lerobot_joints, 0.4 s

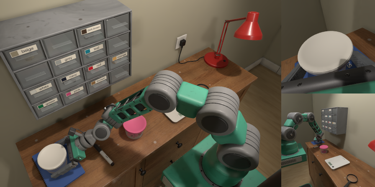R joints -29 40 35 73 -40 -15 -40, 514 490 840, 23 84 -50, 96 -26 0, 110. Torso joints 539. Camera 3 454 1700, 52 -43 -73, -60 -80 4
{"j1.pos": -28.6, "j2.pos": 40.0, "j3.pos": 35.2, "j4.pos": 73.4, "j5.pos": -40.3, "j6.pos": -14.6, "j7.pos": -39.5, "grip.pos": 100, "t1.pos": 538.9}

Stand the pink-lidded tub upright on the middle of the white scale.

{"j1.pos": -24.3, "j2.pos": 31.8, "j3.pos": 37.7, "j4.pos": 81.2, "j5.pos": -43.5, "j6.pos": -13.7, "j7.pos": -43.8, "grip.pos": 100, "t1.pos": 539.0}
